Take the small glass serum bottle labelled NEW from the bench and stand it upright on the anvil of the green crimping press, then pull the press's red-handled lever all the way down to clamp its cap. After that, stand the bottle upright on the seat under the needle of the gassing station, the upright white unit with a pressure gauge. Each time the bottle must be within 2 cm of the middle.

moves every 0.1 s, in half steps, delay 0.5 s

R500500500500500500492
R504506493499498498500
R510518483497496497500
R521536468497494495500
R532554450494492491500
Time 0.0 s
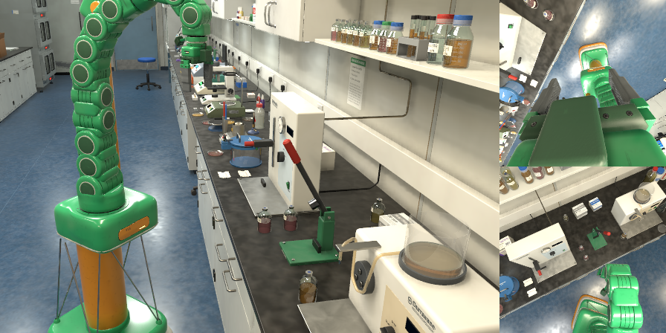C520 R459564609499600501445500416094e396503628

R536568439493490487500
R541574436492490486500
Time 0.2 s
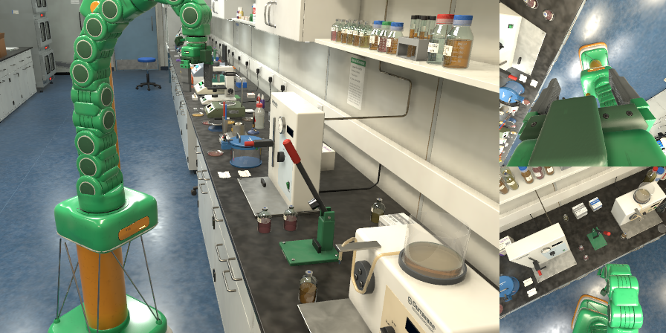C520 R459564609499600500446500416094e396503628

R542574431492488486500
R542576431492488486500
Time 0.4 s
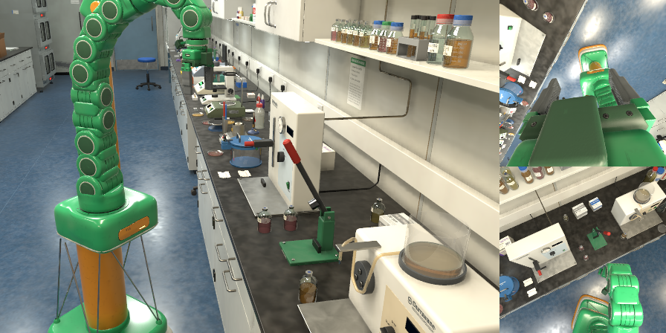C520 R460567606501600499447500415090e396504627

R542574431492488486500
R542576431492488486500
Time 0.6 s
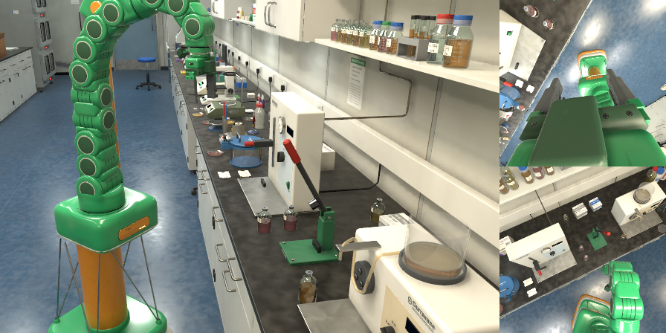C520 R464573600504600497450500413086e397506624

R542576431492488484500
R542576433494488483500
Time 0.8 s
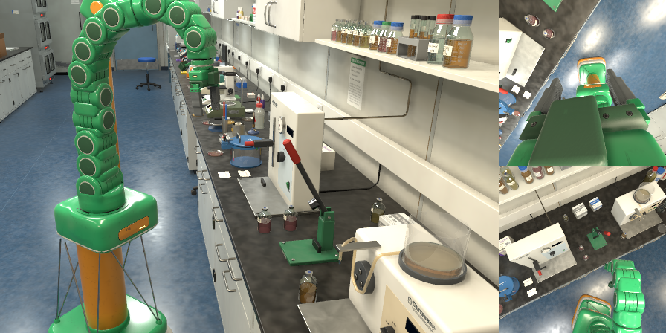C520 R469582594509600496454500411086e399508620

R541576434494488485500
R542574433494490485500
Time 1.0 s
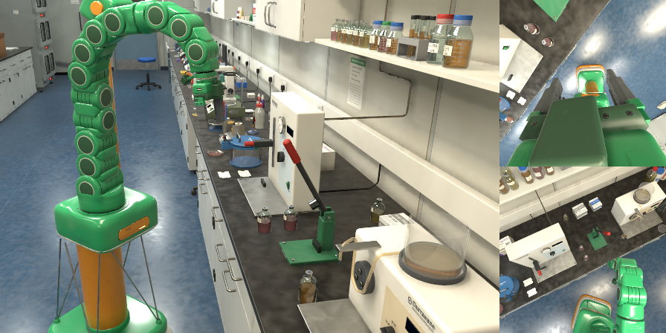C520 R473590586514599494458500409086e401511615

R542574431494490483500
R542578433494488483500
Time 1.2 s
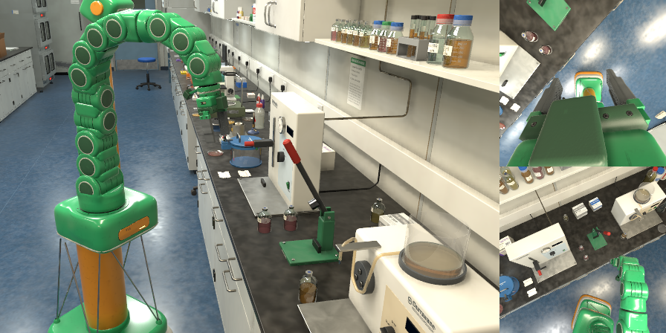C520 R478598579519598492462500407086e403515610

R541578434494488485500
R541576434494488485500
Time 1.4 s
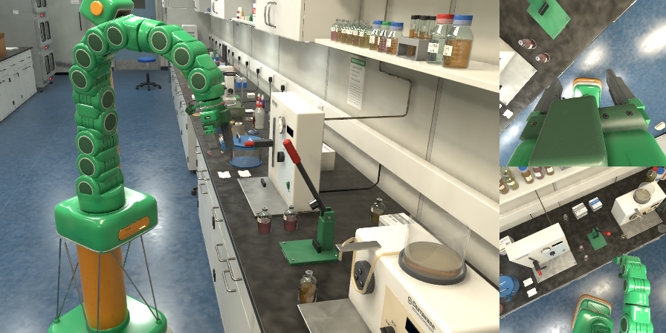C520 R483607572524597492466500406086e406519603

R541578436495488483500
R542580437495488483500
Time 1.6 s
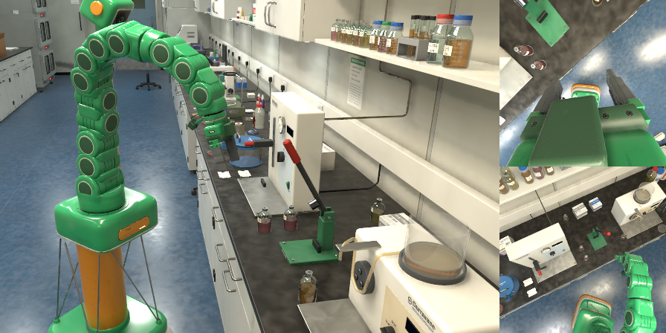C520 R487614565530595491470500405086e409523597

R542576437496490485500
R543578437496490485500
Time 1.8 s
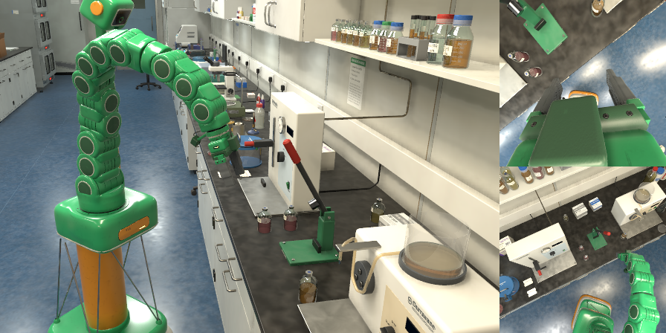C520 R492623558535593491475500403086e411529589

R542580439496488485500
R544580441498488484500
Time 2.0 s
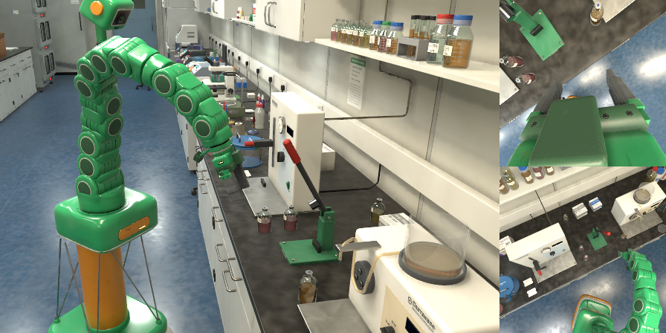C520 R497631551540591492479500402086e414535581

R545582443498490484500
R543580443495490483500
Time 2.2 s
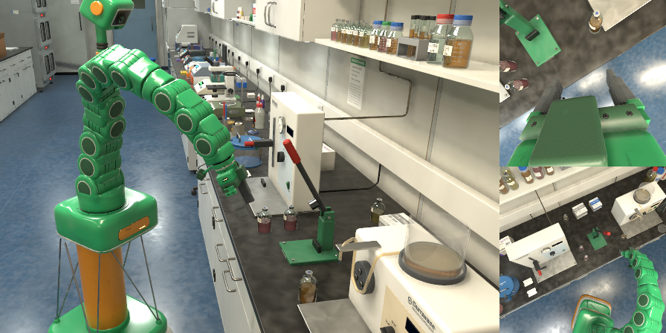C520 R501640545546588493484500401086e416543572

R541582450496490485500e521606463
R541576452498490486500e535594476
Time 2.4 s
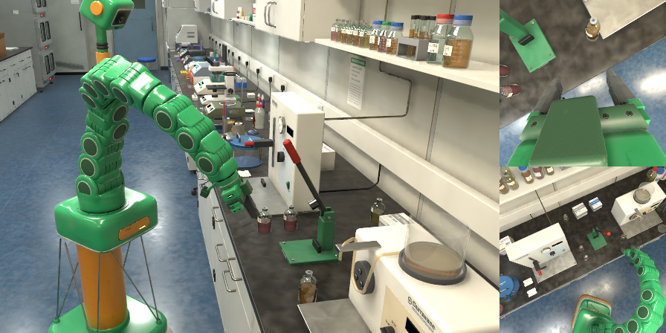C520 R506648538551586494488501401086e419551564

R535564462497492488500e540572486
R526548473496496491500e531550492
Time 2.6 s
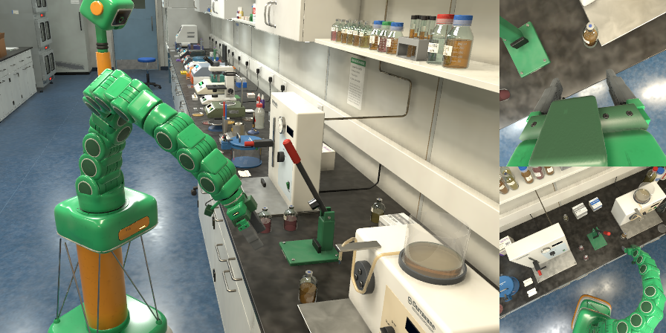C520 R512657532556583497493501400086e420562556

R516524483497498495500e517526495
R507512496499500498500
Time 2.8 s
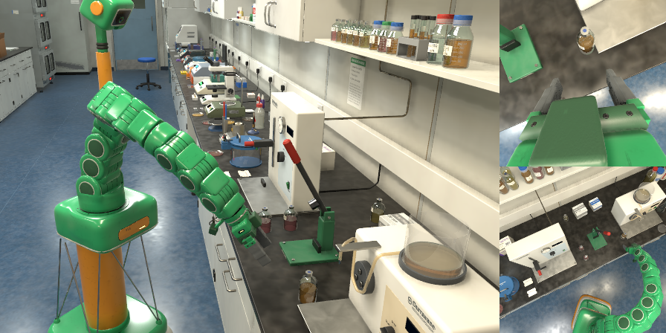C520 R516665526561579499497501400086e422573550

hold
hold
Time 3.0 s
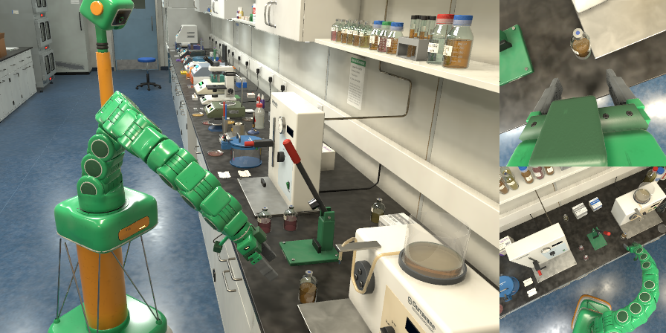C520 R521673522564576502502502400086e425584548

R502500499
R511506501
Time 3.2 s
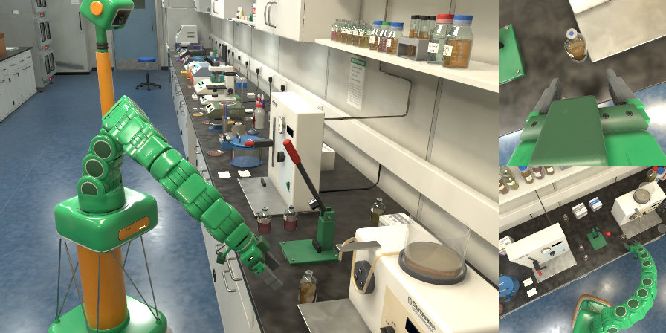C520 R523677519567575502503500400086e429590547

R524512504500498500500e530506503
R543522507500494500500e552512503
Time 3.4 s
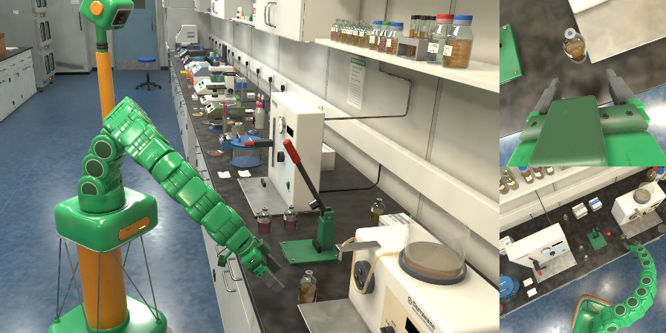C520 R524678519567574502503500400086e430591547

R556532510500494500500e570526513
R563534510498496499500e572536521
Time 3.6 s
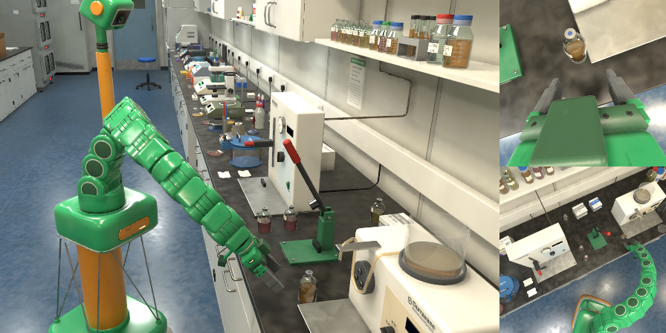C520 R524678519567574502503500400086e430591547

R563526510498496499500e567530518
R555526513500496500500e560528515
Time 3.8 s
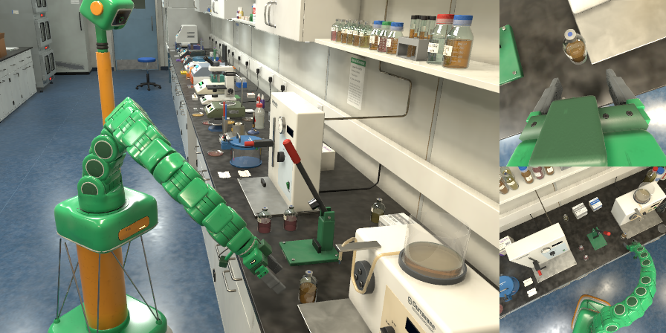C520 R526679519567574502503500400086e431592547

R547516506
R538512503
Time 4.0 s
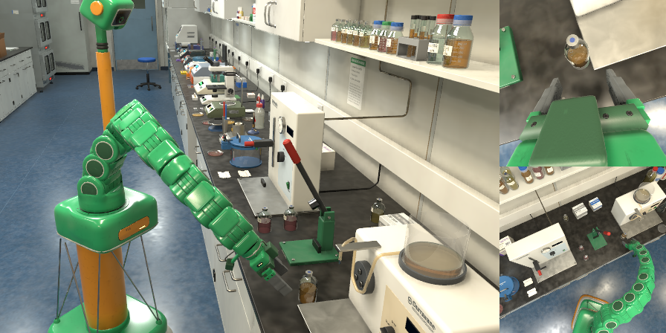C520 R530682520567575504506501400086e437593547

R530508505
R518502504
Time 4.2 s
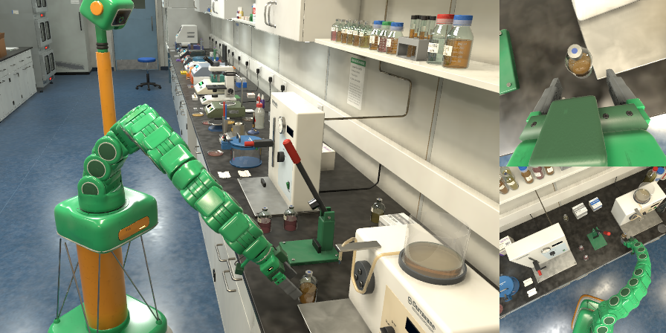C520 R537686521567574505507500400086e445597549

R506500500
hold
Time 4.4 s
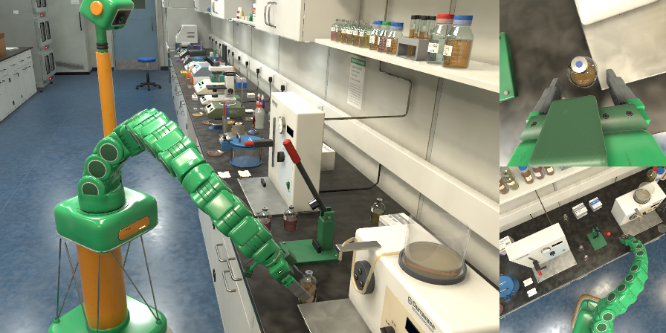C520 R543688522566574506509501400086e452600551

R500500500500500500460
R500500500500500500460
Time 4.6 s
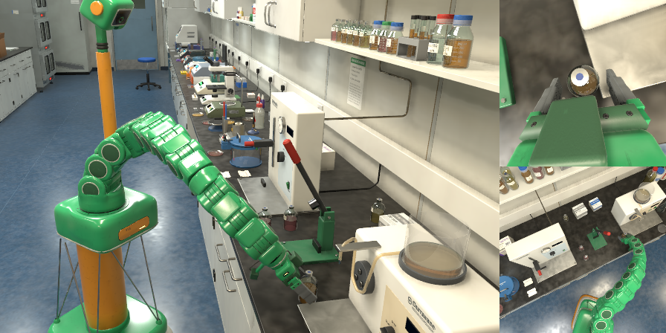C520 R547690522566575506508500400086e456602553

R500500500500500500460
R500500500500500500460
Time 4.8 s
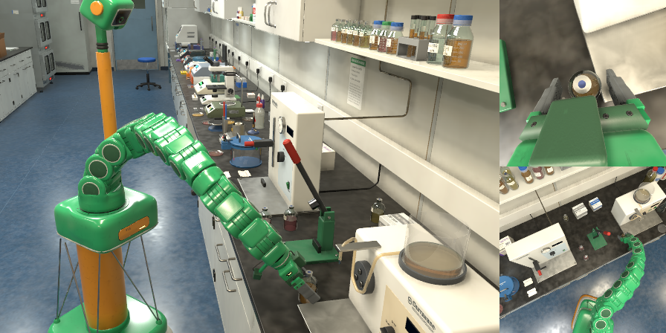C520 R548690522566574506508500400086e458603554

R499500498500500500490
R499500498500500500490
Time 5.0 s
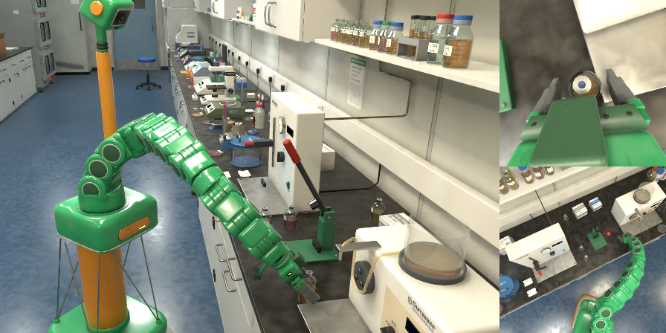C520 R548690522567574506508500400085e459603554

R500500500500500500490
hold
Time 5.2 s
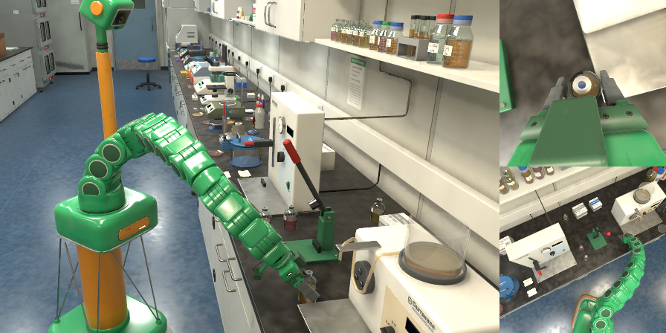C520 R548690522567574506508500400057e459603554

hold
hold
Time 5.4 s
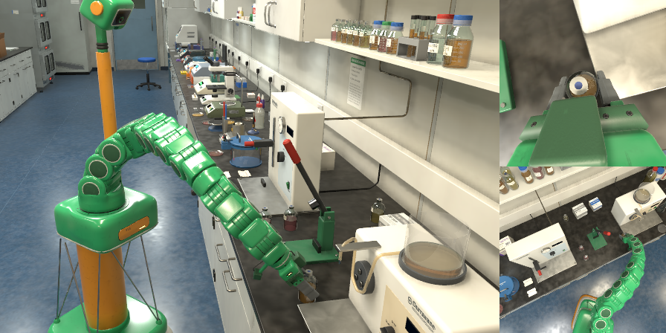C520 R548690522567574506508500400054e459603554

hold
R494486502
R487472505
R482458519
R480454540500496500500
R480464565500494500500
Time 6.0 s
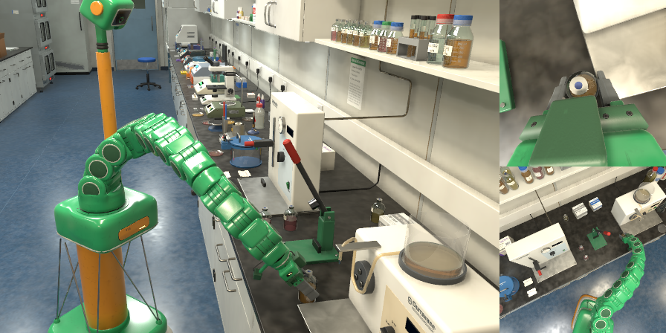C520 R548690522567574506508500400054e459603554

R483472585502494499500
R485482595502494501500
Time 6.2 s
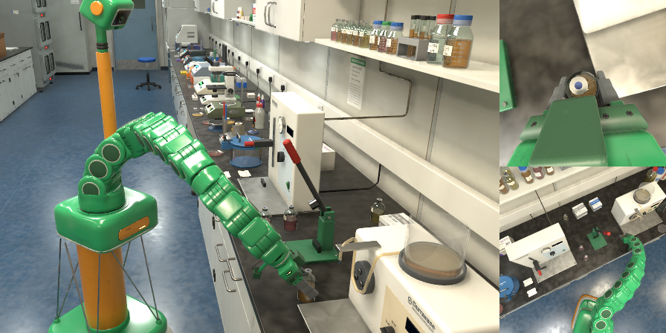C520 R547688522567574505508500400054e458603554

R487486599502492501500
R487492599501492502500
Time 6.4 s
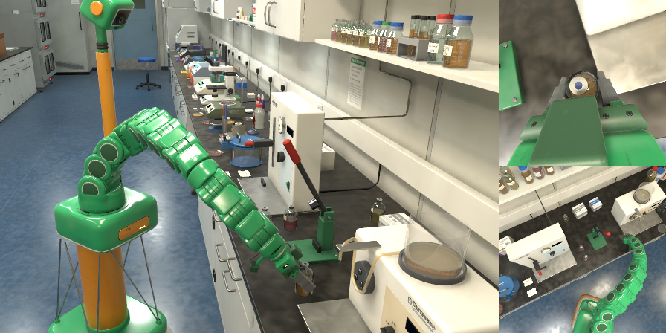C520 R545684525567574505508500400054e455598553

R489496600500492500500
R491502600502492499500
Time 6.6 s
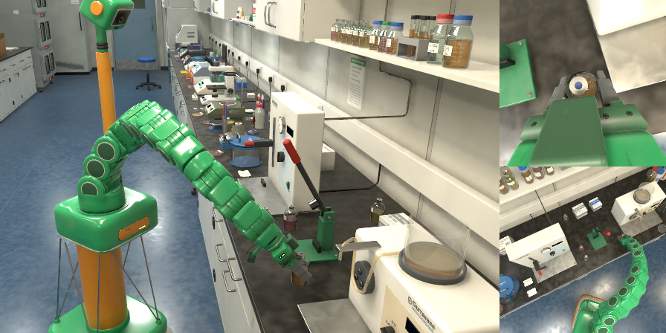C520 R543680533567574506510499401054e450592554

R493510599502492501500
R495514592501492502500
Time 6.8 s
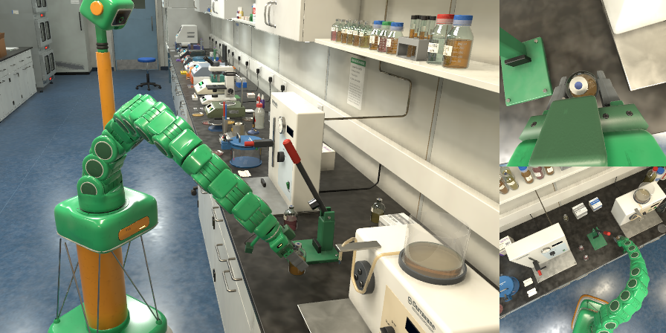C520 R542678544567574508512500401054e447587556

R496516586500494500500
R498514563502496499500
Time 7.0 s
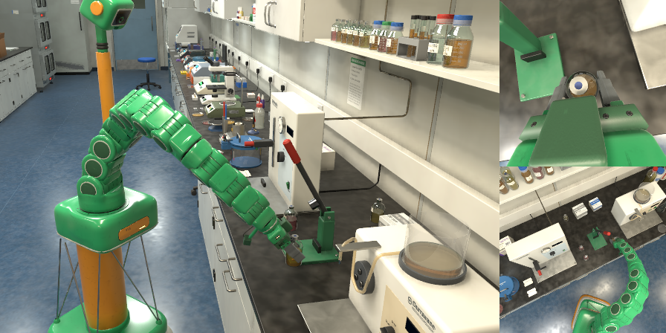C520 R540678554566574509514499401054e446584559

R499510542502496499500
R499506521
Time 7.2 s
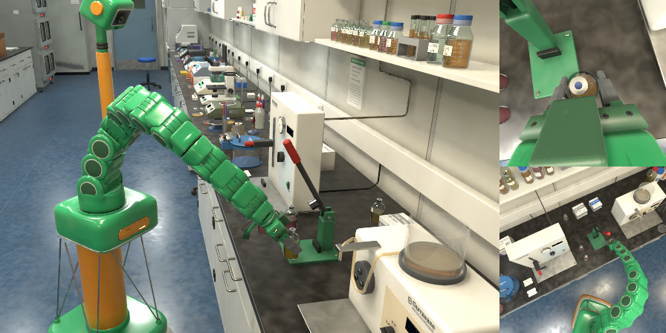C520 R539678565566574511517500401054e445582562

hold
hold
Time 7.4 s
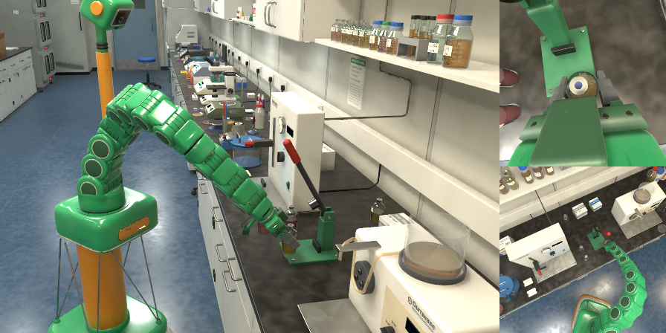C520 R538680575565575513520500402054e446582566

hold
R516500504
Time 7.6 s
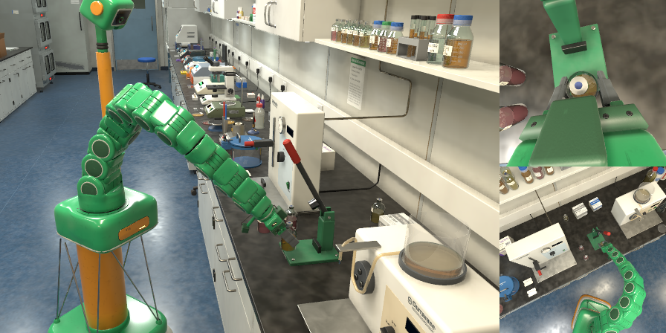C520 R538681581565574514521500402054e447583569

R533502508
R549506512
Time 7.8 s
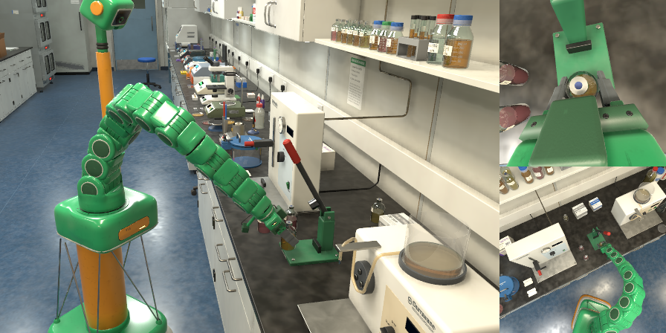C520 R538682582566574515522500402054e447583569

R559508511
R555512513
R542514510
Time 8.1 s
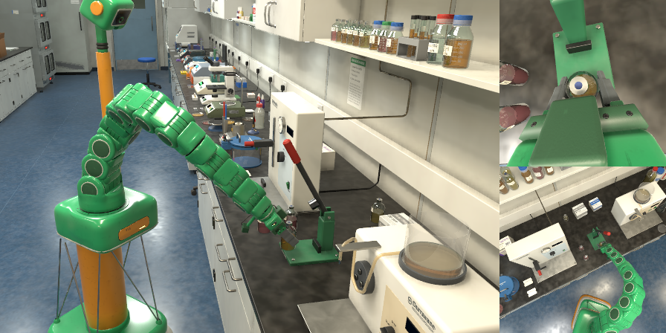C520 R538682582566574515522500402054e447583569

R526512504
R511514503
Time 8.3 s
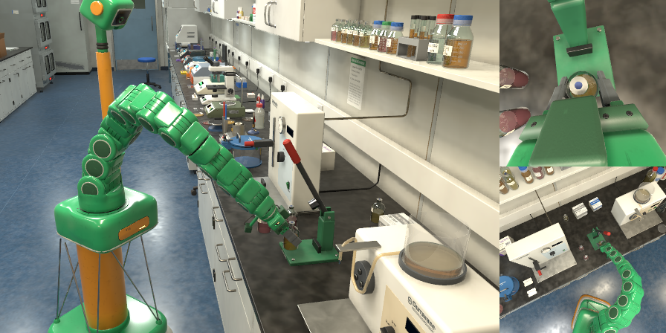C520 R542682583565574515522500402054e450584571

R504510501
hold
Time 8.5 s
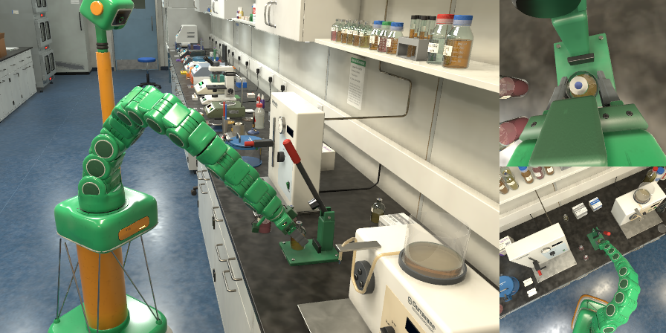C520 R548683585565574515522501402054e456586574

hold
hold
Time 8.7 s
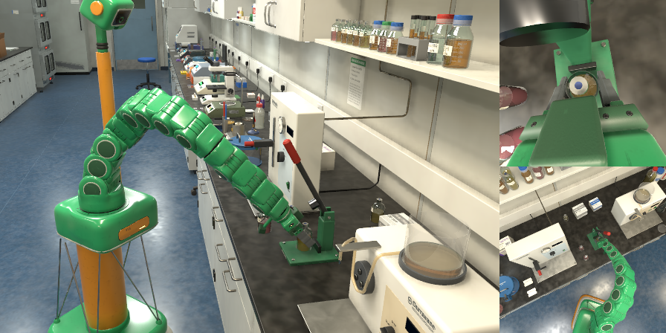C520 R553685586565574515522500402054e460588577

R500506500500500500514
hold
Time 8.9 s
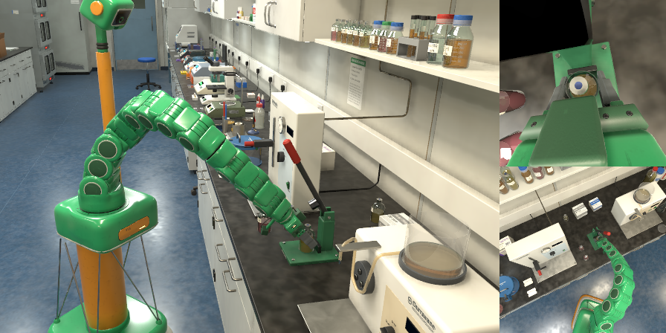C520 R554686586566574514522500402054e461590577

hold
hold
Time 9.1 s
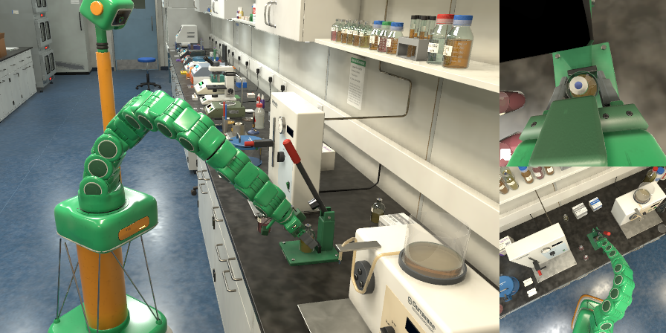C520 R554686586566574515521500402054e461590577

R496494499
R485482498
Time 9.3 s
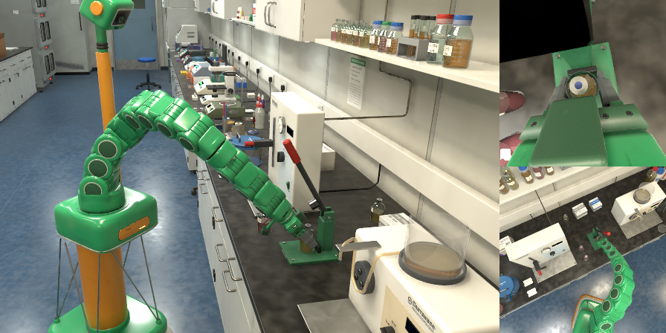C520 R554686586566574515521500402056e461590577

R470464495
R456442491501500502500
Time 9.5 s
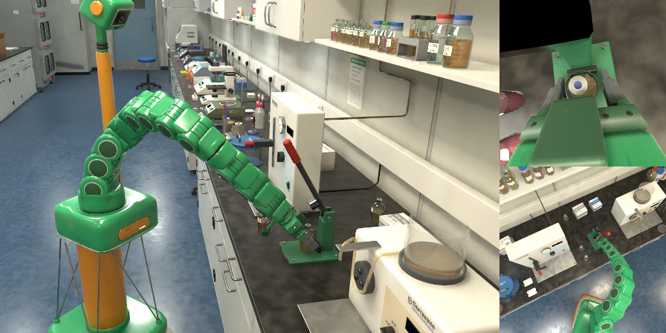C520 R554687586566574515522500402068e461590577

R446426485
R443420486499498504500
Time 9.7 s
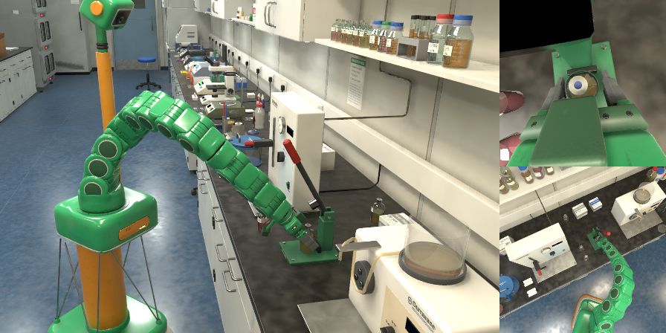C520 R554687586566574515522500402068e461590577

R444414490500498506500
R447408487500500508500
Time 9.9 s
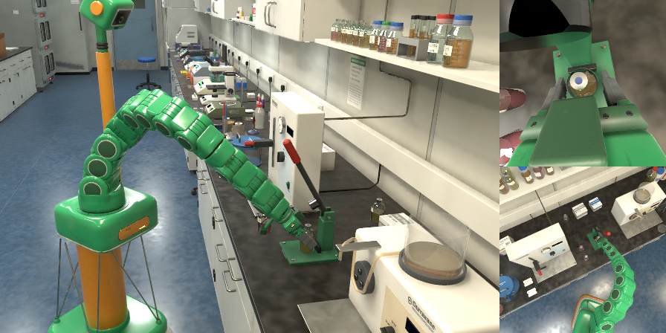C520 R552684586566574514521500402068e460589577

R452406490499500511500
R455406493499498513500e471408547
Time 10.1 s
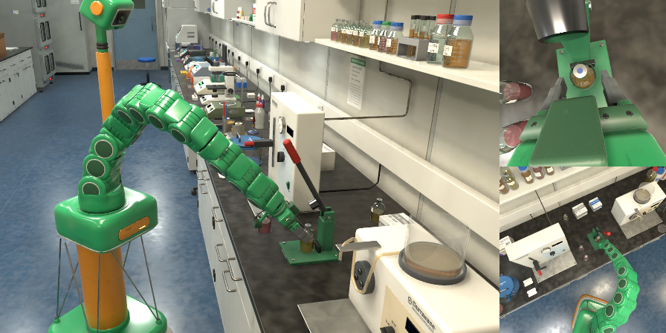C520 R547677584566574514521500402068e455583575

R459406492500498515500e474414550
R462402496498498515500
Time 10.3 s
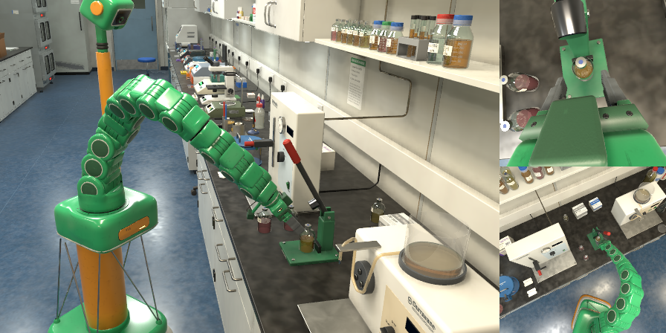C520 R540669583565575514521499402068e449574575

R466400496498498515500
R472400495498500517500
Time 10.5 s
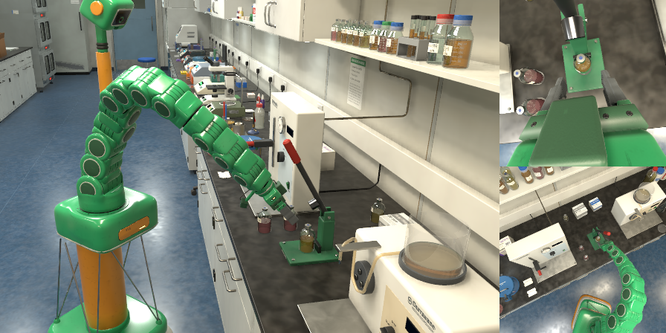C520 R535659582563577513521499402068e444564577

R477398498498500517500
R482400501498498517500
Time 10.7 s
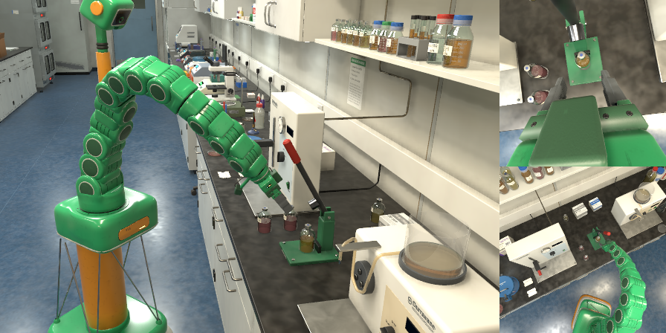C520 R530649580559580512521499402068e440554582

R498414501498498515500
R522438507499500513500
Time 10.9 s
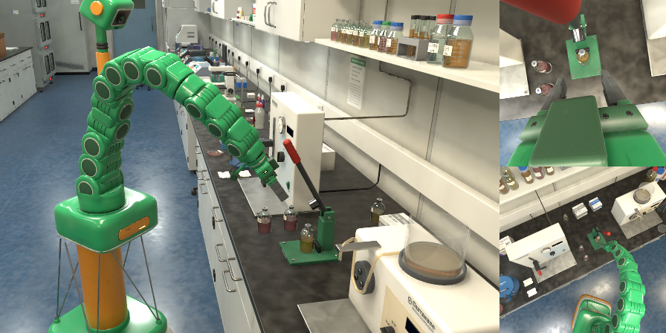C520 R526639580555583511521499402068e437545587

R542462512500500508500
R557482514
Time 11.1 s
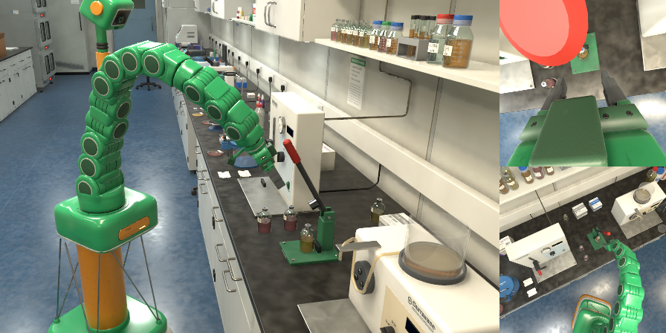C520 R523628579549586510521500402068e435538592

R557500514
R549502512
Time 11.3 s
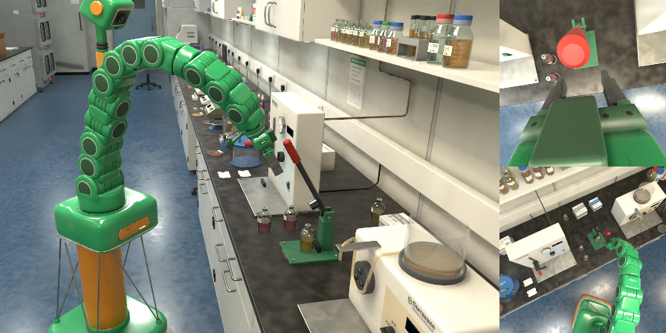C520 R521618579544589510522500402068e434533597

R531502508
hold
